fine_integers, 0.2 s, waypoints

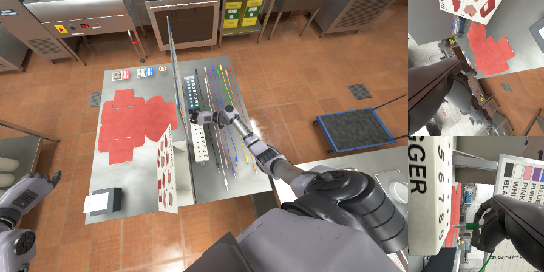R 594 -214 98, 88 24 -41, -10 94 34, 2, tips 14 34 108, 22 56 109, 5 46 62, -12 44 56, -28 41 50. L 545 431 353, 76 41 -49, -28 90 33, 71, tips 15 12 123, 26 -104 124, 5 -44 74, -11 -40 66, -27 -37 59. Base. Head -34 69. Camera 206 -31 843, 30 -20 -93, -57 -82 0
59411,-21352,9840,1114,20153,4141,163,1435,3414,10803,2167,5575,10876,500,4580,6156,-1186,4378,5568,-2791,4085,4974,54544,43084,35271,-1199,21278,5293,7125,1501,1228,12298,2582,-10438,12446,500,-4355,7419,-1130,-4012,6623,-2699,-3734,5941,0,0,0,-6007,12010

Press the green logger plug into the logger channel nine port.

59457,-21217,9449,1428,20155,4813,26,1762,4440,10336,2067,4658,10345,500,4563,6077,-1188,4374,5576,-2790,4088,4967,54551,43068,35274,-1200,21278,5289,7165,1501,1195,12310,2592,-10442,12444,500,-4396,7407,-1106,-3939,6636,-2690,-3736,5932,13,-11,1,-5998,12008
